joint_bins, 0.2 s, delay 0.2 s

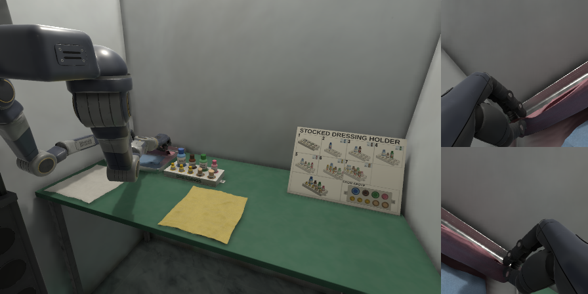R joints -35 39 10 42 -82 -28 81, 707 44 71, 61 0 -79, 79 0 61, 0, tips 16 32 124, 23 45 124, 6 45 125, -10 43 56, -22 42 51. L joints 22 27 -22 61 22 -12 -13, 709 254 71, 61 0 -79, -79 0 -61, 0, tips 16 -32 124, 24 -46 124, 6 -48 124, -10 -43 56, -22 -42 51. Torso joints 599. Base. Camera -319 -621 541, 89 29 -36, 32 -95 3

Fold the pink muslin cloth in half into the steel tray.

126 122 126 132 125 126 134 0 128 128 128 128 128 128 128 128 128 128 128 128 128 128 128 135 122 121 131 133 132 123 0 128 128 128 128 128 128 128 128 128 128 128 128 128 128 128 128 128 128 128
